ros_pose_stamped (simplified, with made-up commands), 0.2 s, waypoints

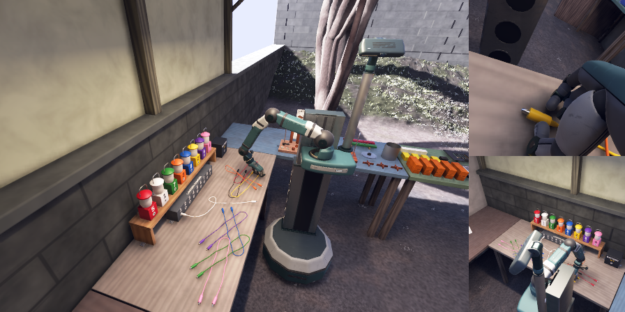R -59 -374 762, -18 10 -98, 49 87 0, 10, tips 17 29 106, 17 65 108, 6 43 74. Base. Camera 1345 -283 1752, -85 -17 -51, -21 98 2
pose: {position: {x: -0.0590, y: -0.3737, z: 0.7621}, orientation: {x: -0.250, y: -0.963, z: -0.028, w: 0.099}}
gripper: {position: 0.0098}
thumb: {thumb_x: 0.0174, thumb_y: 0.0292, thumb_z: 0.1061}
index: {index_x: 0.0175, index_y: 0.0650, index_z: 0.1077}
middle: {middle_x: 0.0063, middle_y: 0.0432, middle_z: 0.0741}
base: {forward: 0.0000, left: 0.0000, turn_left: 0.000}

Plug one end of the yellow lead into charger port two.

pose: {position: {x: -0.0598, y: -0.3731, z: 0.7544}, orientation: {x: -0.250, y: -0.963, z: -0.027, w: 0.100}}
gripper: {position: 0.0103}
thumb: {thumb_x: 0.0176, thumb_y: 0.0284, thumb_z: 0.1067}
index: {index_x: 0.0176, index_y: 0.0651, index_z: 0.1076}
middle: {middle_x: 0.0063, middle_y: 0.0437, middle_z: 0.0737}
